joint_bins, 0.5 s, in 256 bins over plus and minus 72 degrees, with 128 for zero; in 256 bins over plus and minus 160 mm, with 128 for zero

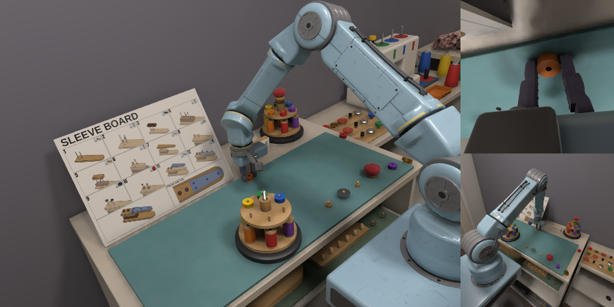R joints 7 53 23 96 -43 43 22, 602 77 23, 0 0 -100, 0 -100 0, 25. Torso joints 504. Camera -135 595 645, 72 -47 -51, -60 -79 -12

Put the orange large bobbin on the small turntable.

128 127 128 128 128 129 127 0 128
